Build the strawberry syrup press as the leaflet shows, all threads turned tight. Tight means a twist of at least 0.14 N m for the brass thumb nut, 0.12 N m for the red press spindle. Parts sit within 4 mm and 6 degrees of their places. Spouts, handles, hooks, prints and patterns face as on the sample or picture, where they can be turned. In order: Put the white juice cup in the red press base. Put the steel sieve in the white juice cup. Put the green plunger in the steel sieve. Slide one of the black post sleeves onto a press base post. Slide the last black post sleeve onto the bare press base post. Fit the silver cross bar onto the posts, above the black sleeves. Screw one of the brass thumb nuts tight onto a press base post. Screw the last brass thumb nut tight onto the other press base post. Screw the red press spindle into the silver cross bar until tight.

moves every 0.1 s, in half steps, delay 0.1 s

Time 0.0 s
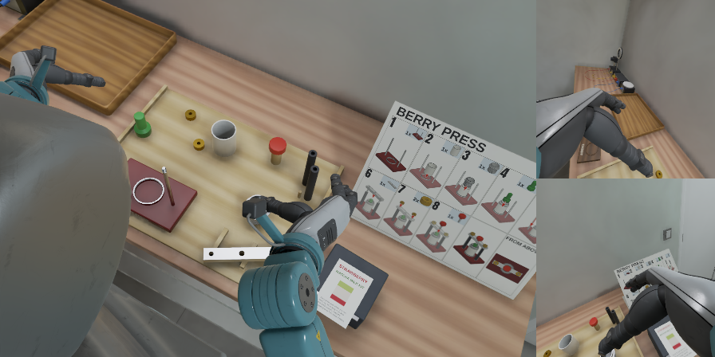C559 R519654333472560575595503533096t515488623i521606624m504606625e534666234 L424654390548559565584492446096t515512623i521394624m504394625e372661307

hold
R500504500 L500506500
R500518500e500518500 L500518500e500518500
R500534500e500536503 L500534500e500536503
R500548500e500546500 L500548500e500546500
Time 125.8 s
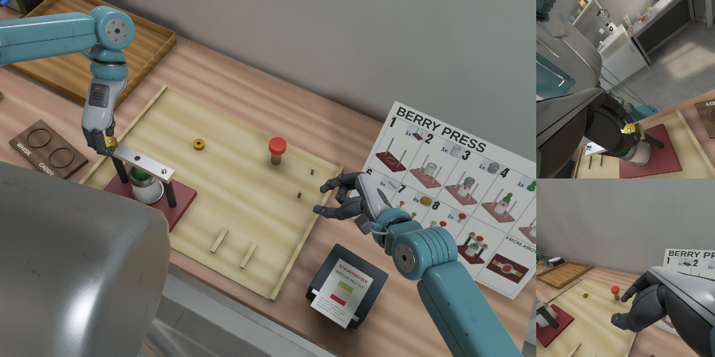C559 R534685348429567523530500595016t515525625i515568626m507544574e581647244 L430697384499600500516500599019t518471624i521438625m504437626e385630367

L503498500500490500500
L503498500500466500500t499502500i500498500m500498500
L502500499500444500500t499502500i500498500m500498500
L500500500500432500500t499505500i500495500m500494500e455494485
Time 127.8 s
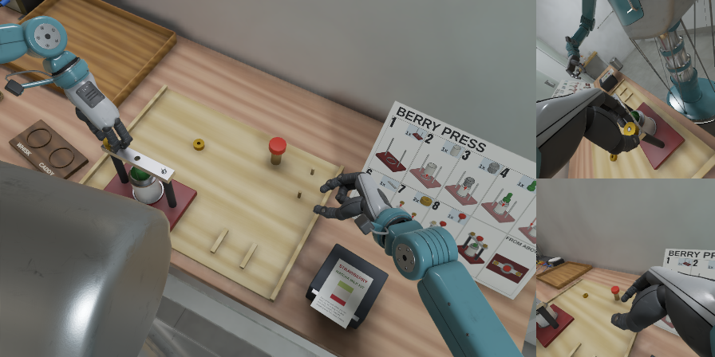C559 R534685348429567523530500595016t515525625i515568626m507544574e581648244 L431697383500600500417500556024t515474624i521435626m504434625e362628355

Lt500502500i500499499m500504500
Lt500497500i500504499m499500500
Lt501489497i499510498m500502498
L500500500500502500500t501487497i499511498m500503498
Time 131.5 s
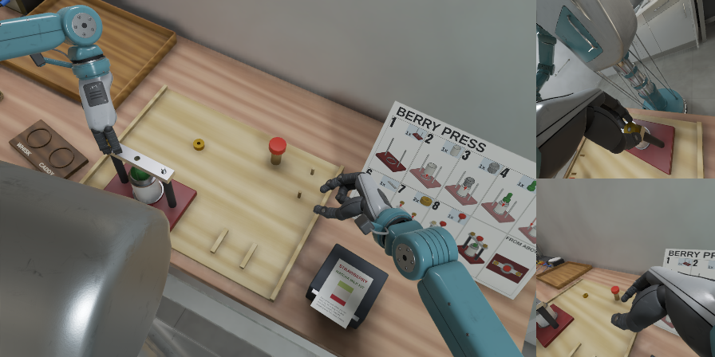C559 R534685348429567523530500595016t515525625i515568626m507544574e581647244 L430697384500600500463500593024t520473624i521434625m503435625e375630363

Lt497504500i500495500m501493500
Lt497503500m501495500
Lt497502500
hold
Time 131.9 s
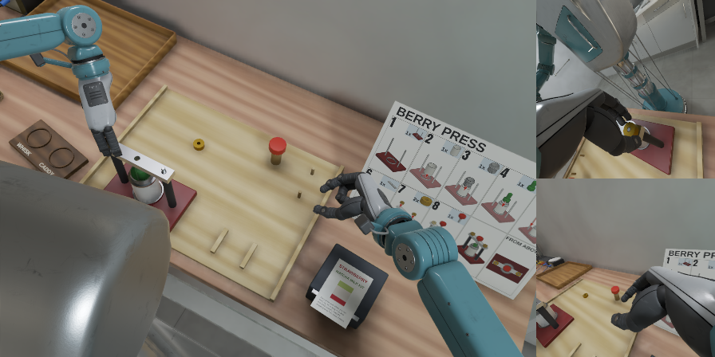C559 R534685348429567523530500595016t515525625i515568626m507544574e581647244 L430697384500600500463500593034t516477624i521429625m504428625e375630363

hold
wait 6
L500480500
L501460502t500503501i500497500m500498501e497482502
L507454505500494500500e497478502
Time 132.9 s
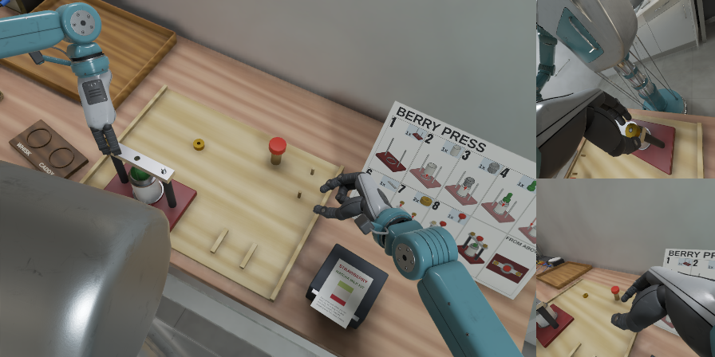C559 R534685348429567523530500595016t515525625i515568626m507544574e581647244 L430694384500600500463500593035t515478624i521429625m504428625e375630363

L513462507500486500500t500502500m500498500e500484503
L522488516500476500500e505496503
L532516521500468500500
L537534524500462500500
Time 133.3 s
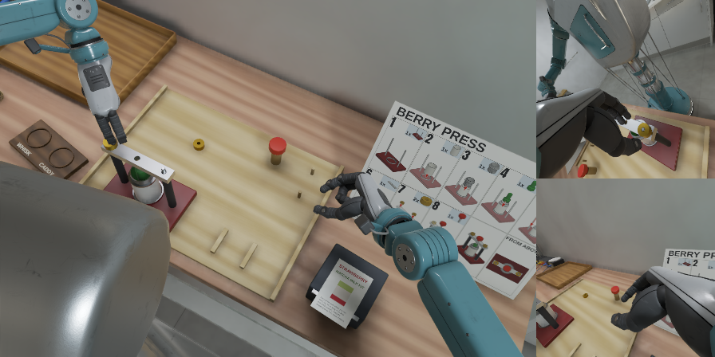C559 R534685348429567523530500595016t515525625i515568626m507544574e581647244 L434689386500600500451500587040t515480624i521426626m504426625e374627363

L538536526500462500500
L537536527500462500500
L535536526500462500500
L537536524502462499500
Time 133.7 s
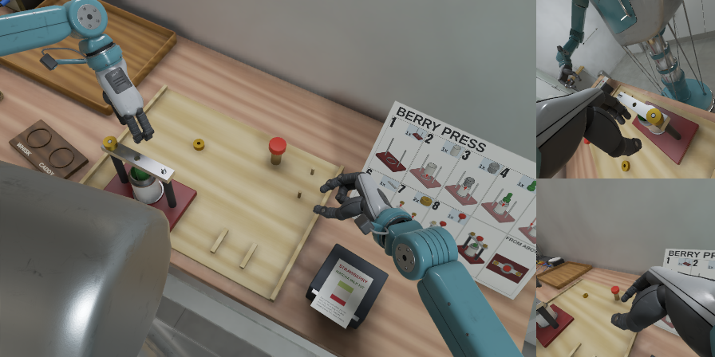C559 R534685348429567523530500595016t515525625i515568626m507544574e581647244 L442696391499600499429500570040t515480624i521426626m504426625e378630364

L537536524502460499500
L535536526502460499500
L535536526500462500500e518512504
L538536526500462500500e521510504
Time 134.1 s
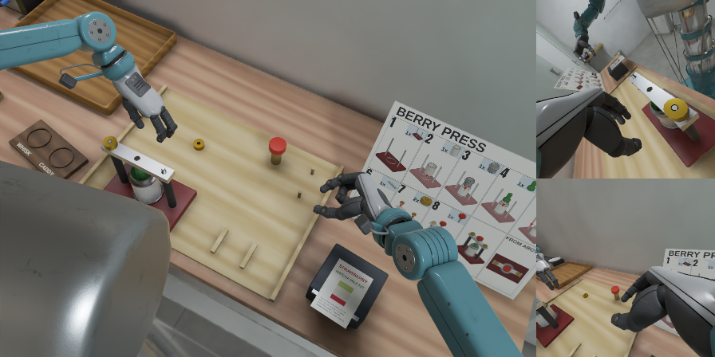C559 R534685348429567523530500595016t515525625i515568626m507544574e581648244 L450705397500600499410500544040t515480624i521426626m504426625e383635365

L538536526502462499500
L537536524502462499500
L534536524502462499500
L537536524500462500500
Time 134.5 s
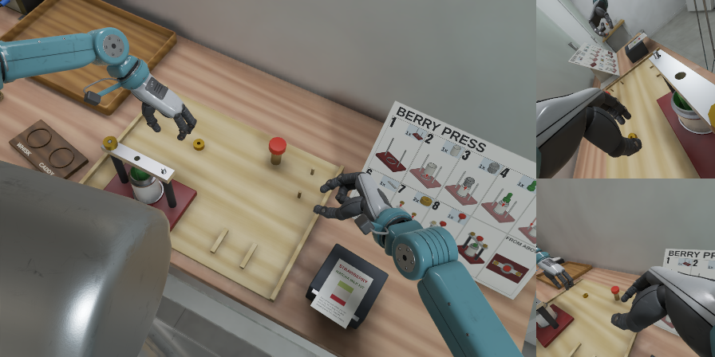C559 R534685348429567523530500595016t515525625i515568626m507544574e581648244 L458713403500600500402500518040t515480624i521426626m504426625e387638365

L535536526500462500500
L536534523502464499500
L533532523503466500500
L528528519501470502500
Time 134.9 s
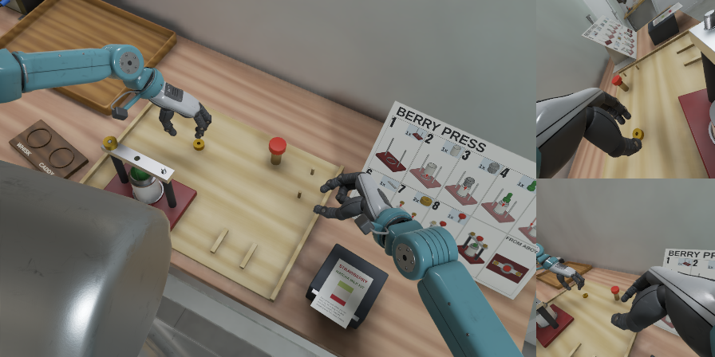C559 R534685348429567523530500595016t515525625i515568626m507544574e581648244 L465719407500600500400500494040t515480624i521426626m504426625e392641365

L524522517500476500500
L517516512502482499500e521500504
L512512509502488499500
L507506505500492500500
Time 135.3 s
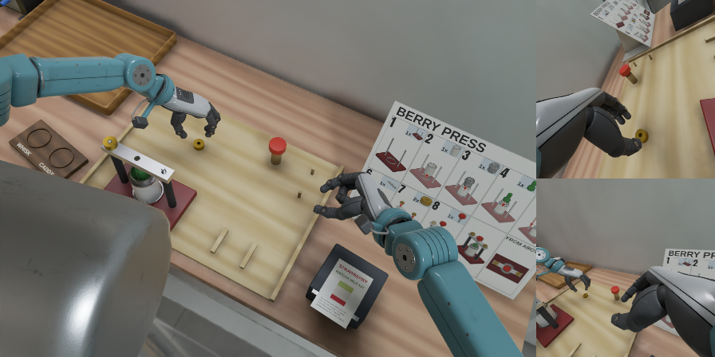C559 R534685348429567523530500595016t515525625i515568626m507544574e581647244 L469724410500600500402500478040t515480624i521426626m504426625e397643366

L502504503
hold
hold
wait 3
L502512499
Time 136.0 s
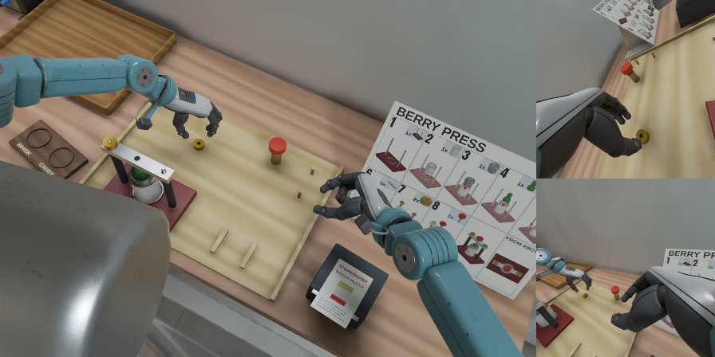C559 R534685348429567523530500595016t515525625i515568626m507544574e581647244 L470724411500600499403500476040t515480624i521426626m504426625e399643366

L502526499
L502540499
L500548500
L501540502
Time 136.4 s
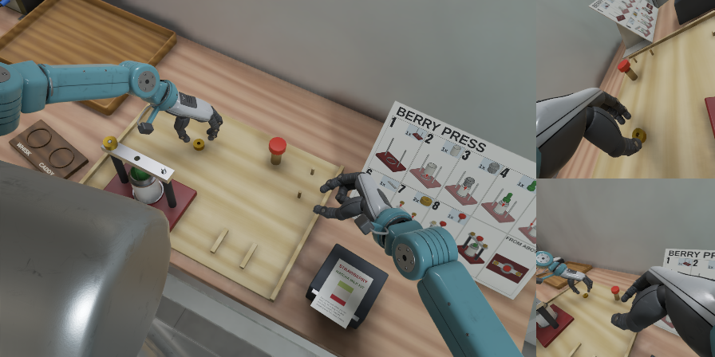C559 R534685348429567523530500595016t515525625i515568626m507544574e581647244 L470729411500600499403500476040t515480624i521426626m504426625e401646365

L500528500
L500514500
hold
hold
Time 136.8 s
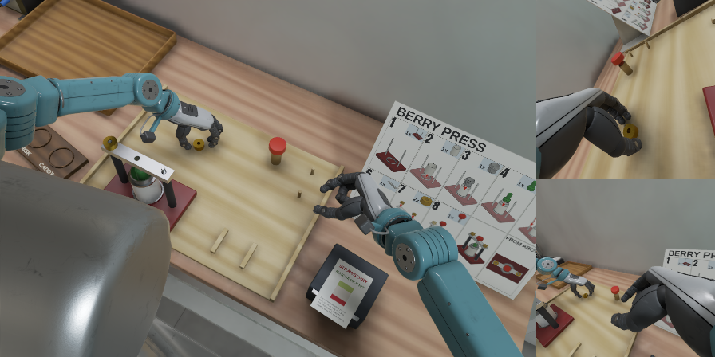C559 R534685348429567523530500595016t515525625i515568626m507544574e581647244 L470736411500600499403500476040t515480624i521426626m504426625e405651363

Lt500497500i500503500m500502500
Lt500495500i500505500m500504500
Lt500495500i500505500m500504500
Lt500496500i500506500m500504500
Lt500496500i500506500m500504500
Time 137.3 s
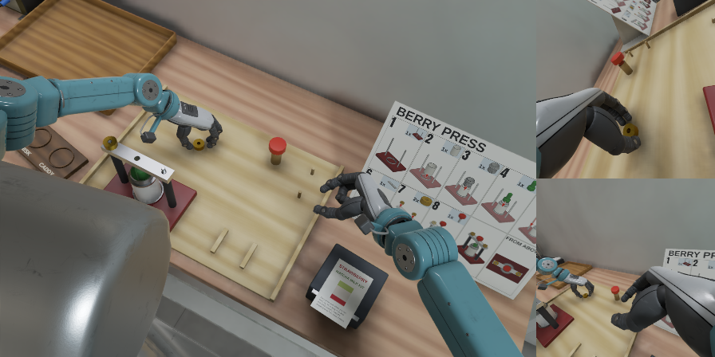C559 R534685348429567523530500595016t515525625i515568626m507544574e581647244 L470736411500600499403500476031t515476624i521431626m504430625e405651363

Li500506500m500504500
Lt500496500i500506500m500504500
Lt500496500i500506500m500504500
Lt500501500i500501500m500504500
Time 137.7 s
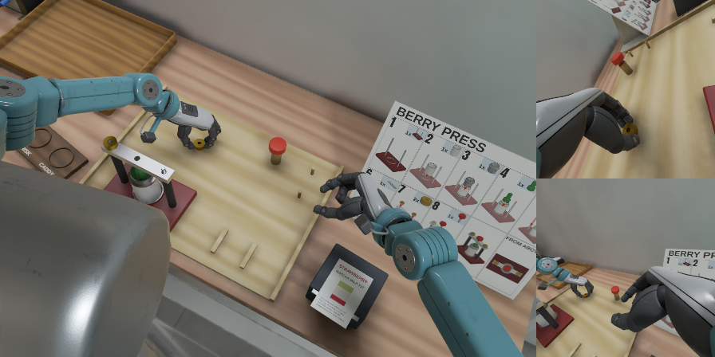C559 R534685348429567523530500595016t515525625i515568626m507544574e581647244 L470735411500600500403500476023t515473624i521437626m504434625e405651363

Lm500502500
Lt500495499i499504499m500500499
Lt501489498i499507498m500500499
hold
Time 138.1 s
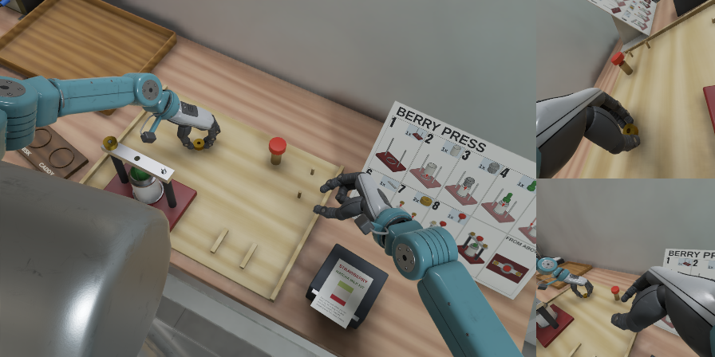C559 R534685348429567523530500595016t515525625i515568626m507544574e581647244 L470735411500600500403500476022t515474625i521438626m504436625e405651363

Lm500502500
Lt500492498
hold
Li500506498
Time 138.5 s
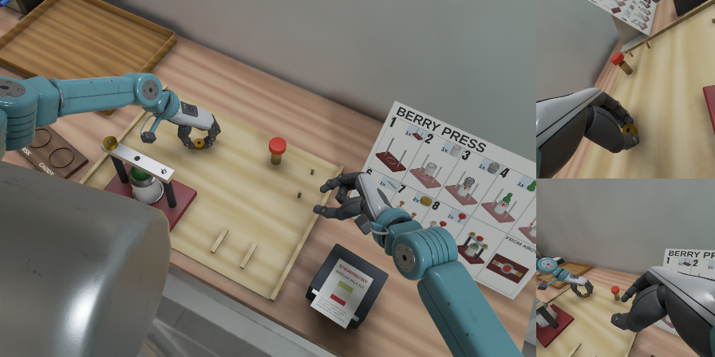C559 R534685348429567523530500595016t515525625i515568626m507544574e581647244 L470735411500600499403500476020t515472624i521439626m504435625e405651363

hold
L500490500t501492498i500507498
L500470500500498500500t502491498m500503499
L500452497500492500500
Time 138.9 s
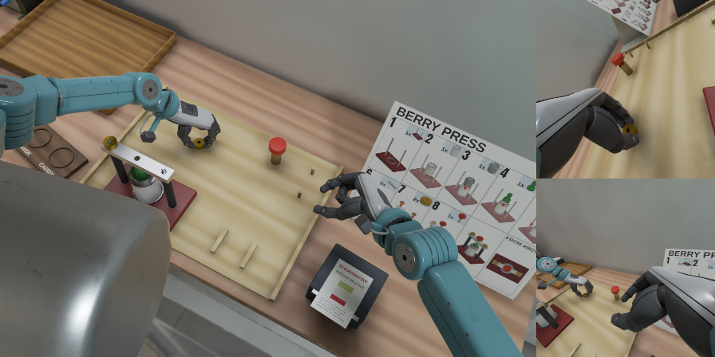C559 R534685348429567523530500595016t515525625i515568626m507544574e581647244 L470734411500600500403500476020t515472624i522439626m504435625e404651363

L498446491501482502500e464436523
L496450485501476502500t501490498i499507498e470424523
L494460482500472500500i499508498
L494468482499470498500
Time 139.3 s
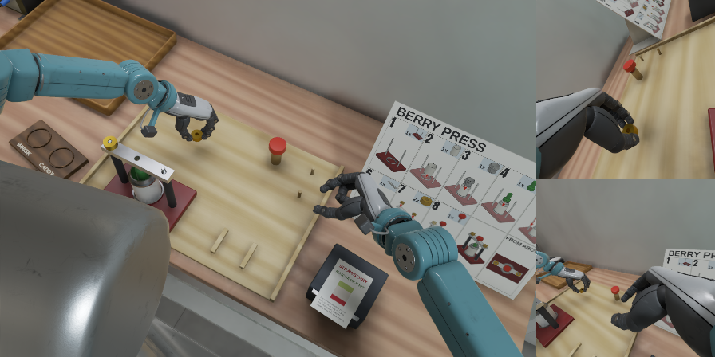C559 R534685348429566523530500595016t515525625i515568626m507544574e581647244 L470724409499600501407499463020t515472624i521439626m504436625e398639367

L494468479496470498500t501489497e482458506
L496464478497468500500e468486497
L494462479498464501500e461500492
L495458481500462500500e463504491
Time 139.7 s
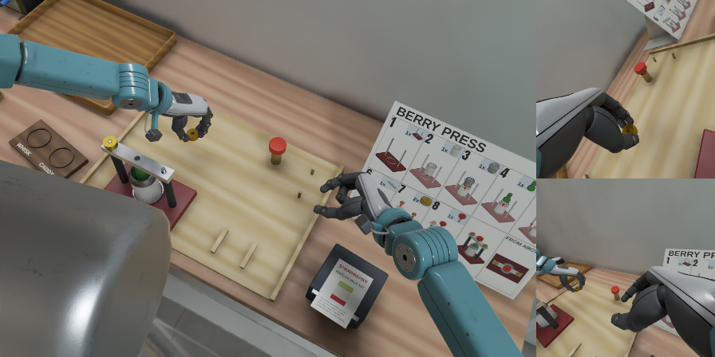C559 R534685348429567523530500595016t515525625i515568626m507544574e581647244 L469717404499600500417499444019t515472624i521439626m504435625e393629369

L495456481500460500500e472500494
L494454479500460500500e479496496
L496454478502460499500e485494497
L496454478500460500500e494494499
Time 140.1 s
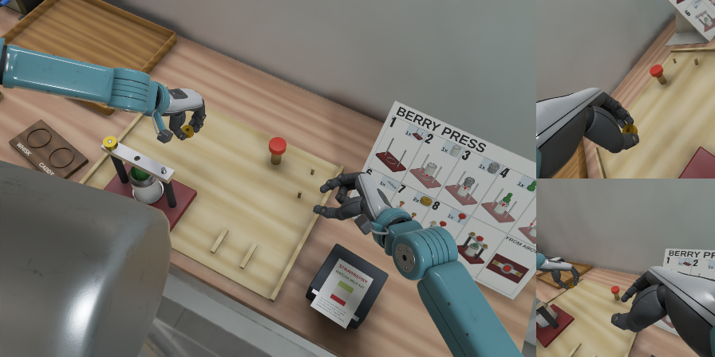C559 R534685348429567523530500595016t515525625i515568626m507544574e581648244 L467707400500600500437499423019t515472624i521439626m504435625e387629367

L494456477500460500500e501490502
L494456477500460500500
L494456477500460500500
L492458473498460501500
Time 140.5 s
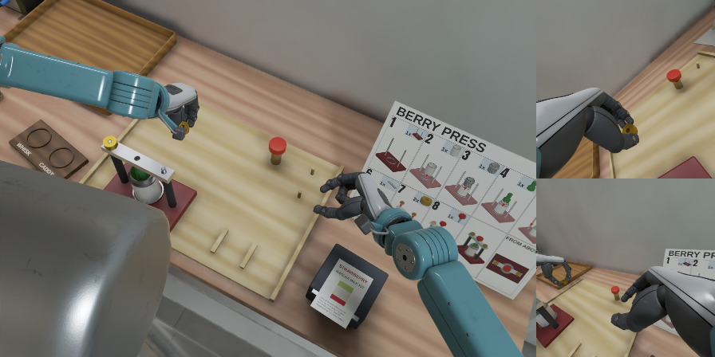C559 R534685348429567523530500595016t515525625i515568626m507544574e581647244 L466697395500600500465500406019t515472624i521439626m504435625e386627367

L491462469498460501500
L491468459498460501500
L488474449500462500500
L483482440501464502500e528490506
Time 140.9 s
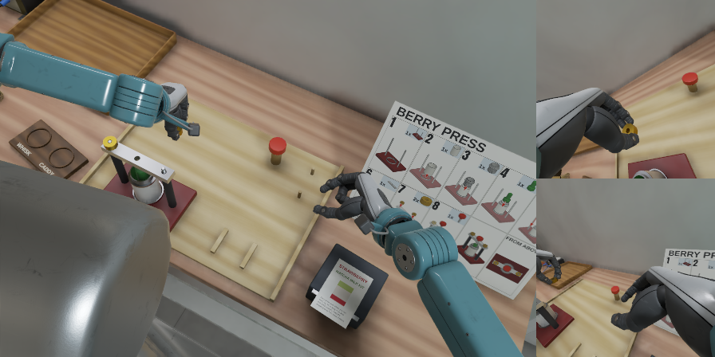C559 R534685348429567523530500595016t515525625i515568626m507544574e581647244 L464690388501600500490500400019t515472624i521439626m504435625e389626368

L482490435500466503500e533492507
L483494437498470501500e529502505
L485500446498476501500
L489500460498484501500
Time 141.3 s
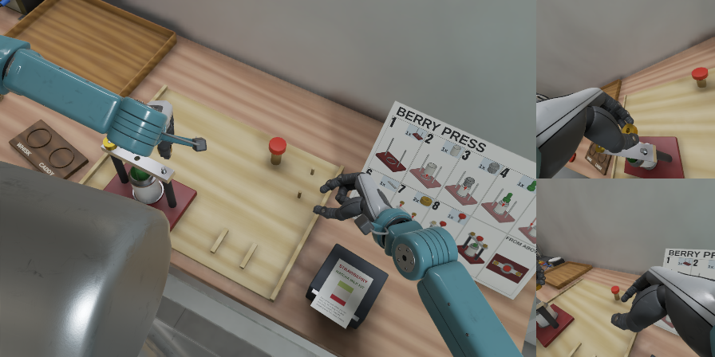C559 R534685348429566523530500595016t515525625i515568626m507544574e581648244 L461688375500600500513500401019t515472624i521439626m504435625e394626369

L493500472498490501500
L496500485500494500500
L499502493500496500500
hold
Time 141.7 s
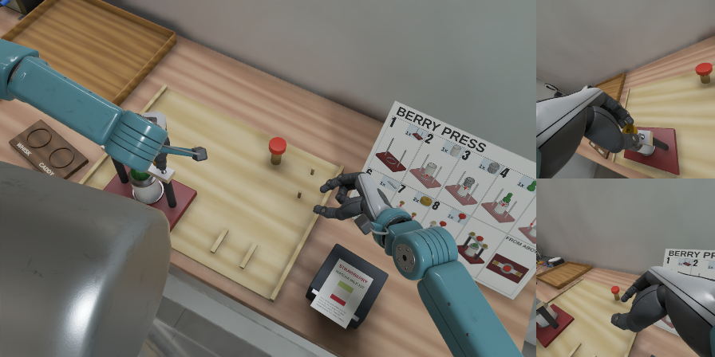C559 R534685348429567523530500595016t515525625i515568626m507544574e581648244 L459688370500600500521500402019t515472624i521439626m504435625e397628369

L500500500t502490497m500504498
hold
hold
hold
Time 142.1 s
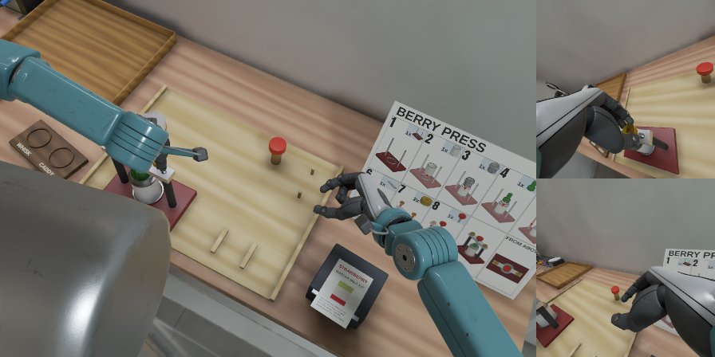C559 R534685348429567523530500595016t515525625i515568626m507544574e581648244 L459688369500600500521500402019t515472624i521439626m504436625e397628369

L500502500
L500506500
L502510499
L503510500
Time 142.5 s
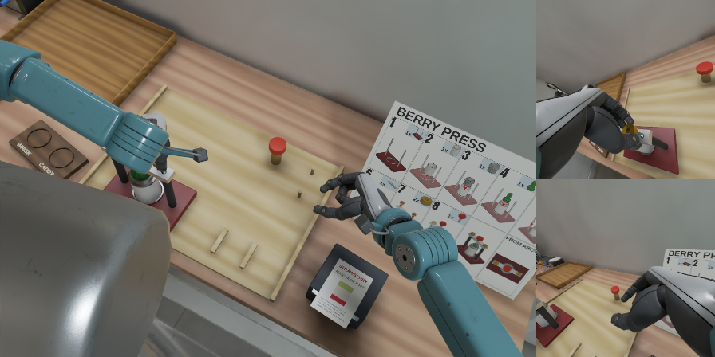C559 R534685348429567523530500595016t515525625i515568626m507544574e581648244 L459689369500600500521500402019t516472624i521439626m504436625e397629369

L503510500
L501510502
L500512500
L500512500
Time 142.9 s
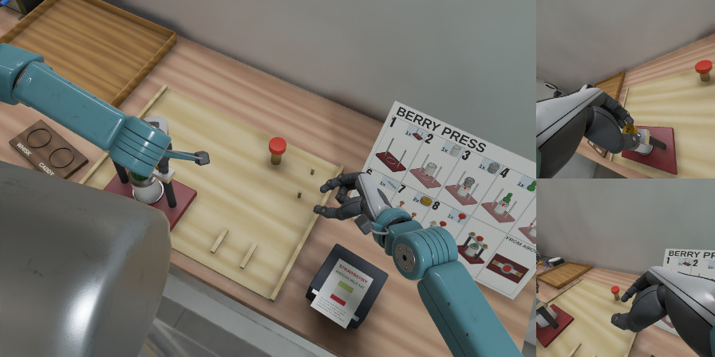C559 R534685348429567523530500595016t515525625i515568626m507544574e581648244 L460691370500600500521500402019t516472624i521439626m504436625e398630369

L501512502
L501512502
L502512499
L500510497
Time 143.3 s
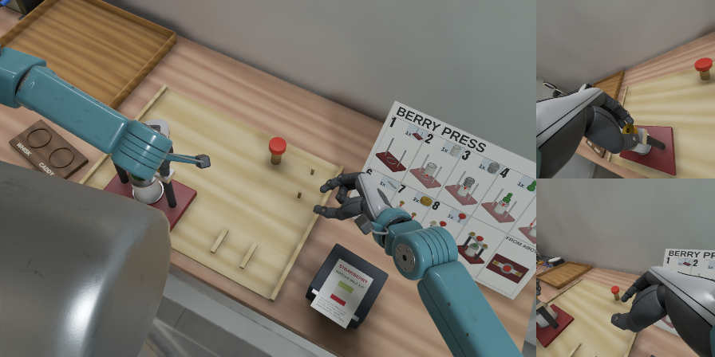C559 R534685348429567523530500595016t515525625i515568626m507544574e581648244 L460694370500600500521500402019t516472624i521439626m504436625e398631369

L500510500
L500508500
L500506500
L500504500
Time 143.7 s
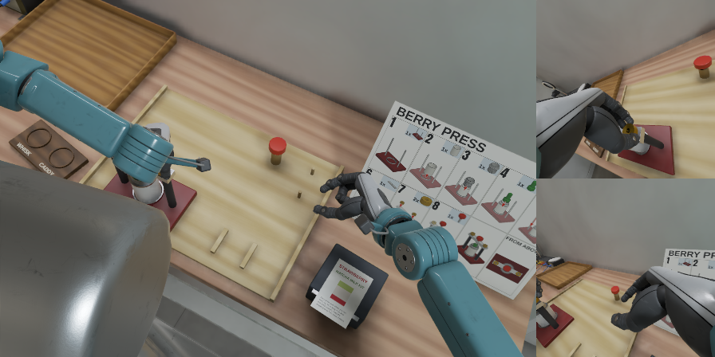C559 R534685348429567523530500595016t515525625i515568626m507544574e581648244 L460696370500600500521500402019t516472624i521439626m504436625e398632369

hold
Lt500490498i499508497m500502500
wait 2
L499502498500522500500t501489497e484488500
L499502498500544500500t501488497m501503499
L499502498500566500500i500508497
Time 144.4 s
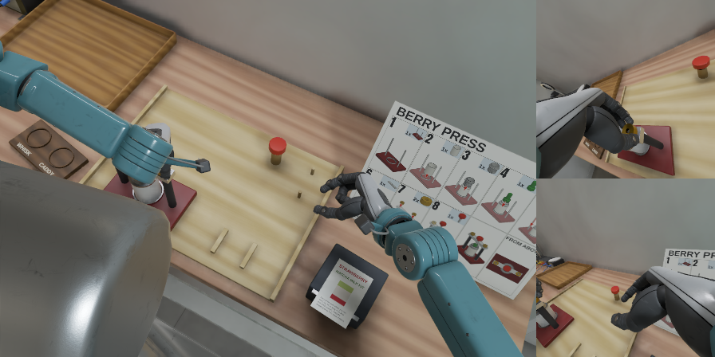C559 R534685348429567523530500595016t515525625i515568626m507544574e581648244 L460696370500600500516500401019t515472624i521440625m504436625e397631369

L499504498500580500500e429474487
L498502497500586500500
L498502497500588500500
L499502498500588500500e430472476
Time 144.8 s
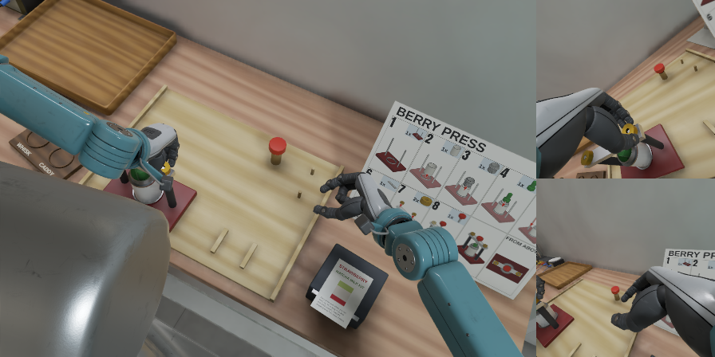C559 R534685348429566523530500595016t515525625i515568626m507544574e581647244 L460696369500600500463500407019t515472624i521440625m505436625e384626367

L499502498499588498500
L496504498497588500500
L496504498497586500500e480462490
L497502500499572498500
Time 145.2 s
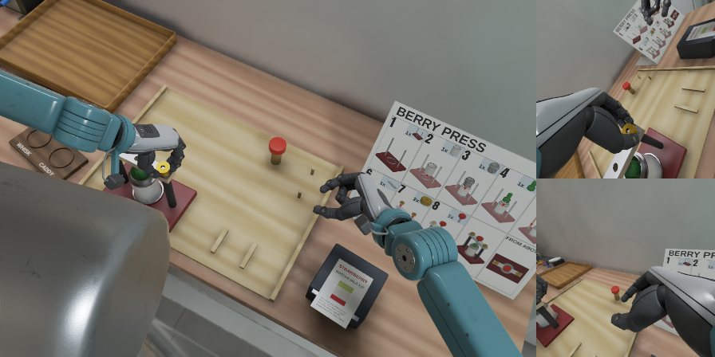C559 R534685348429567523530500595016t515525625i515568626m507544574e581647244 L460696368499600500415499447019t515472624i521440625m505436625e372620362

L498502501500558497500
L498502501500550500500
Re502500499 L498502501500548500500e526470510
L500502503500546500500e512498506
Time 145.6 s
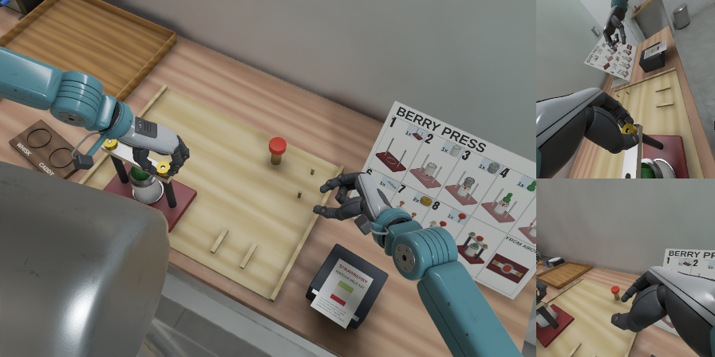C559 R534685348429567523530500595016t515525625i515568626m507544574e581647244 L459696368500600500401500490019t515472624i521440625m505436625e373612363

L500502503500546500500e498532501
L500502503500548500500
L500502503500560500500
L500502503500576500500
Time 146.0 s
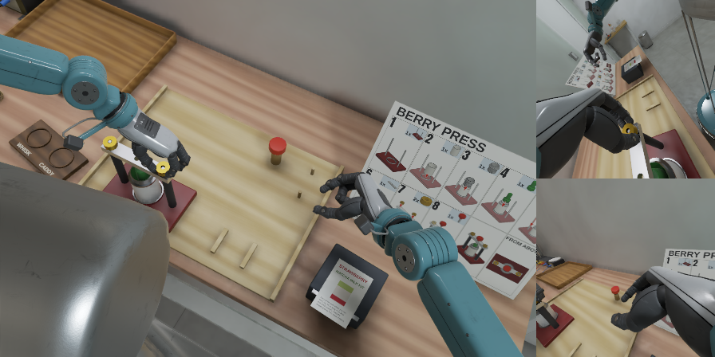C559 R533685348429567523530500595016t515525625i515568626m507544574e581647244 L459696368500600500403500523019t516472624i521440625m505436625e374615363

L500502503499586498500
L500502503499588498500
L500502503500588500500
L500502503500588500500e573510519
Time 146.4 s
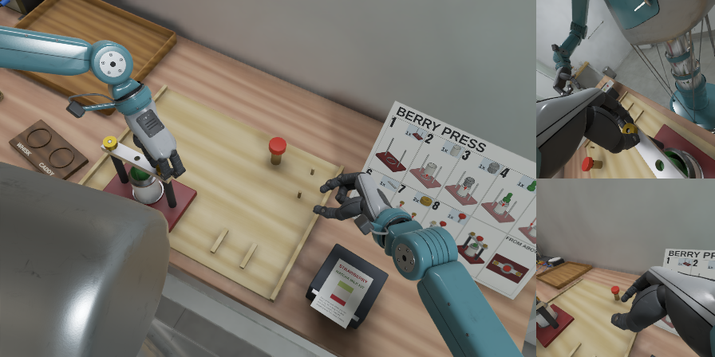C559 R534685348429567523530500595016t515525625i515568626m507544574e581647245 L458696368500600500431500573019t516472624i521440625m505436625e383621367

L501502504500588500500
L501502504500588500500
L502502503500588500500e580502508
L502502503501588502500
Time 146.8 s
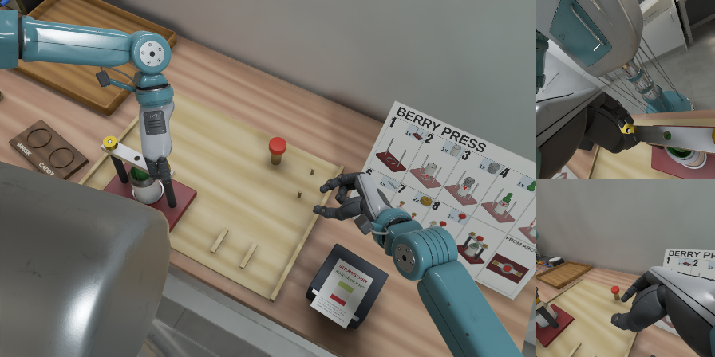C559 R534685348429567523530500595016t515525625i515568626m507544574e581647245 L458696369501600500487500599019t516472624i521440625m505436625e397623370

L502502503501578502500
L504502502498564501500
L504502502500542500500e536496500
hold
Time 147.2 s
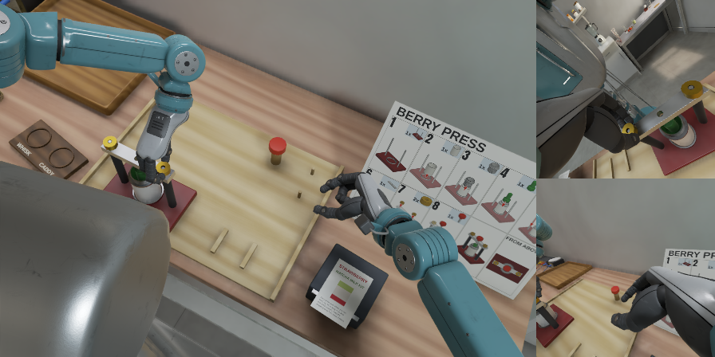C559 R534685348429567523530500595016t515525625i515568626m507544574e581647245 L458696369500600500541500591019t516472624i521439625m505436625e410623370

hold
hold
hold
L502500499500504500500t499493498i499505498m500502499
Lt500498500i500501500m500501500
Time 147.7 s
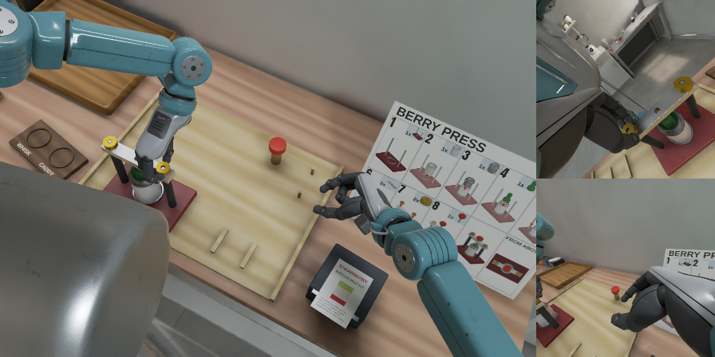C559 R533685348429567523530500595016t515525625i515568626m507544574e581647244 L458696369500600500548500588019t516472624i522439625m505436625e412622370

L503500498500480500500t500501500i500499500m500499500
L503500498500450500500t500501500i500499500m500498500
L502500499500420500500t500502500i500498500m500498500e447502501
L502500499500402500500t500502500i500498500m500497500
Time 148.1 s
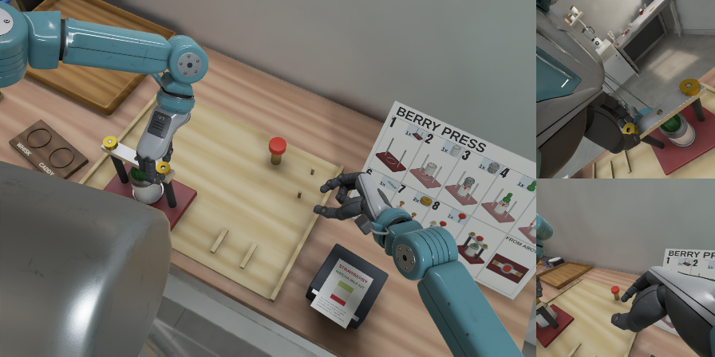C559 R534685348429567523530500595016t515525625i515568626m507544574e581647244 L458696369500600500535500594022t517473624i522437625m505435625e409623371

L502498499500394500500t499506500i500491500m500495500
L502500499500394500500t499504500i499491500m500495500e412494488
L500500500499394498500
L500500500499394498500i500498500
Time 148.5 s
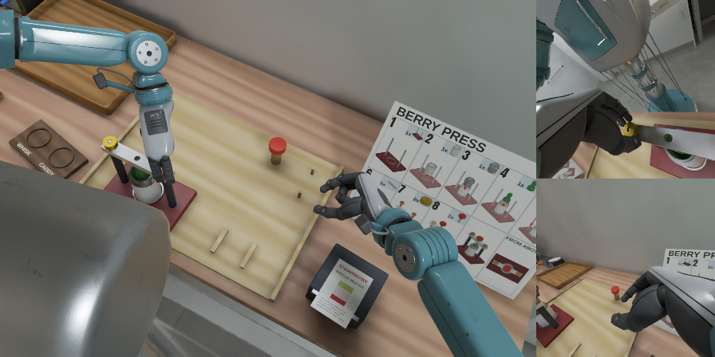C559 R534685348429567523530500595016t515525625i515568626m507544574e581647244 L458696369500600501463499593033t516478624i522430626m505430625e392623369

L499500498500394500500i500501500e418480473
L500500500500398500500
L503498500499414498500
L502498499499430498500
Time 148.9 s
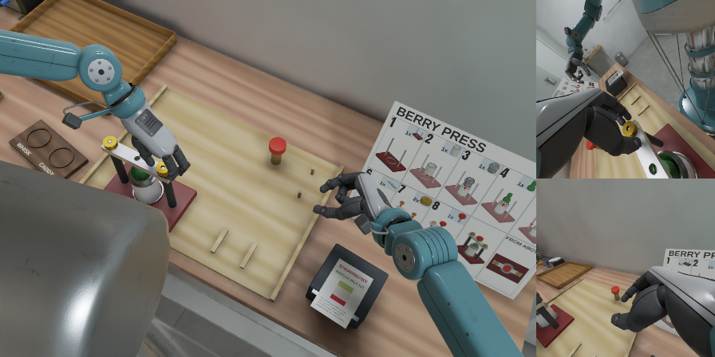C559 R534685348429566523530500595016t515525625i515568626m507544574e581647244 L458696369499600500406499534035t516478624i521428626m505429625e374618363

L502500499500438500500e483486491
L502500499500440500500e479508489
L502500499500440500500
L501500502500438500500
